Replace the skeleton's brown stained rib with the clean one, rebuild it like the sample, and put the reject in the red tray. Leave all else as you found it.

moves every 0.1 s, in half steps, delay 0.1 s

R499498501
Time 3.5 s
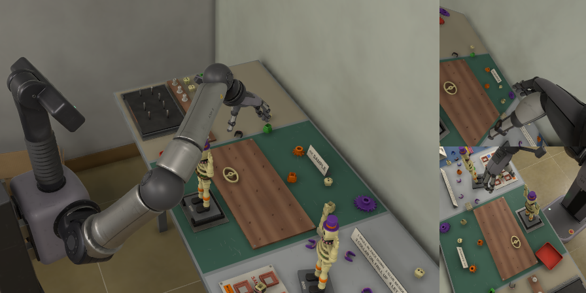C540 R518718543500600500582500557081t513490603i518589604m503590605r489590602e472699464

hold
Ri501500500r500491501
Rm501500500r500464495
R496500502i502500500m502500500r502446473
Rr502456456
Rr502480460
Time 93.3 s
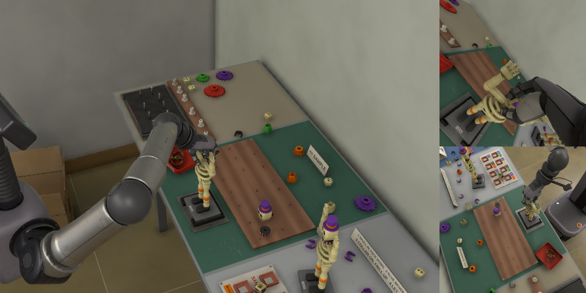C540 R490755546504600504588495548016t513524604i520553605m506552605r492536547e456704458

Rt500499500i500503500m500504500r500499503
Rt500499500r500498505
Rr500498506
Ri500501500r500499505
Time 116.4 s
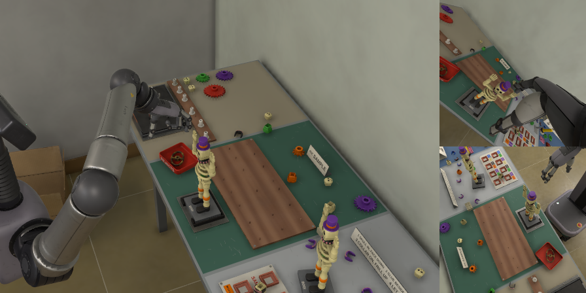C540 R468721536500600500593500536080t513493604i520585605m506585605r492534555e441692453

hold
hold
hold
hold
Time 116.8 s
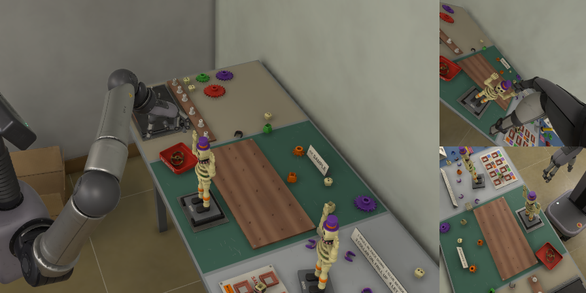C540 R467721536500600500593500536080t513493604i520585605m506585605r492534555e442692453

hold
hold
hold
hold
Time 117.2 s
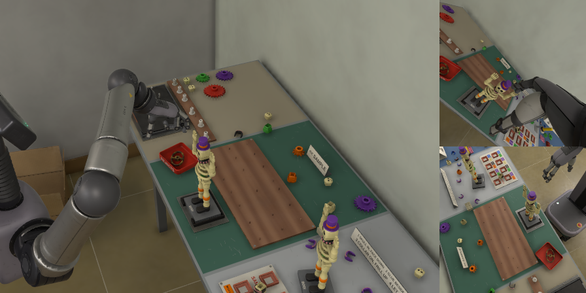C540 R467721536500600500593500536080t513493604i520585605m506585605r492534555e442692453

hold
hold
hold
hold
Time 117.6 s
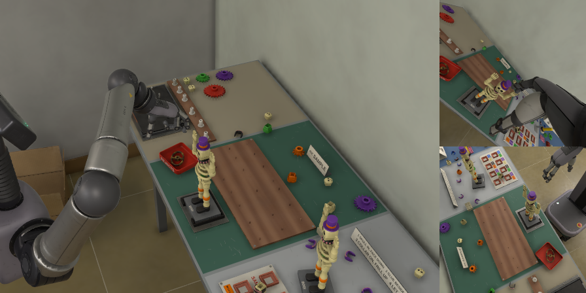C540 R467721536500600500593500536080t513493604i520585605m506585605r492534555e442692453

done
